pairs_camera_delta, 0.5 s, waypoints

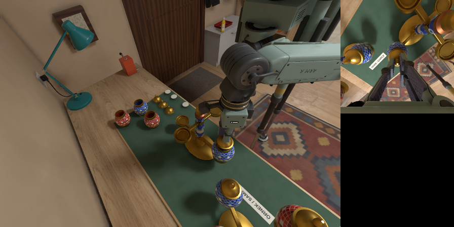R 176 67 488, 14 65 74, 13 -76 64, 12. Base. Camera 664, -14 -65 -75

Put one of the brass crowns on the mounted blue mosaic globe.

position x=+1 y=+8 z=+10 rotation rx=+0.0 ry=-0.1 rz=+0.0 grip=-4 | base forward=+0 left=+0 turn_left=+0.0
